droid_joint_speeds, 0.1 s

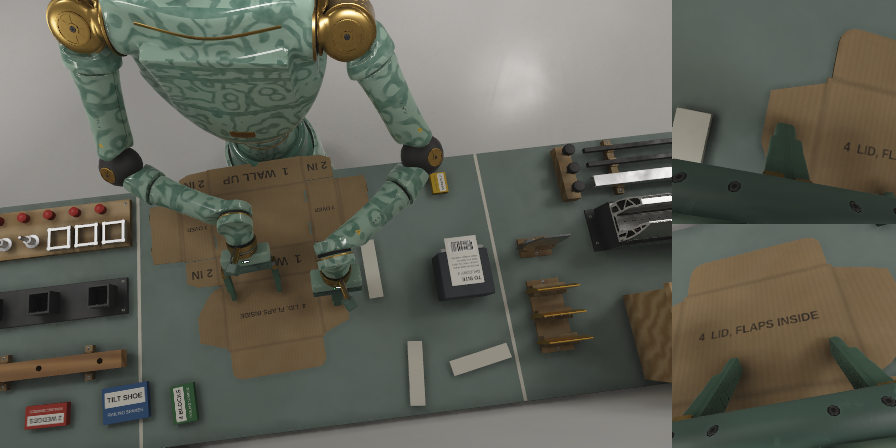R joints 43 9 -72 89 23 -84 87, 507 36 18, 67 15 -72, 22 -98 0, 100. L joints 40 37 -50 98 60 -95 84, 525 236 22, 38 4 -92, 17 -98 3, 0. Torso joints 344. Base. Camera 624 240 1160, -25 -1 -97, -3 100 0

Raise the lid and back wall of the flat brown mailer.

[0.01, -0.01, 0.00, -0.02, 0.00, 0.02, -0.01, 0.09, -0.02, 0.18, 0.11, -0.27, 0.02, 0.38, -0.47, 1.00, 0.000, 0.000, 0.000, 0.00]
